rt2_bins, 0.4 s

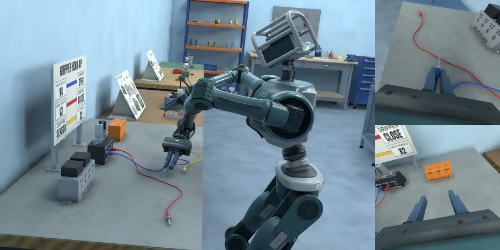R 519 -293 175, 82 -1 -58, 0 -100 1, 54. L 466 142 42, 24 76 -60, 95 -31 -1, 13. Base. Camera 387 1661 608, 1 -97 -25, -100 -3 7

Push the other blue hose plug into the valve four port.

0 128 128 128 128 128 128 130 155 152 151 127 128 78 255 128 128 128
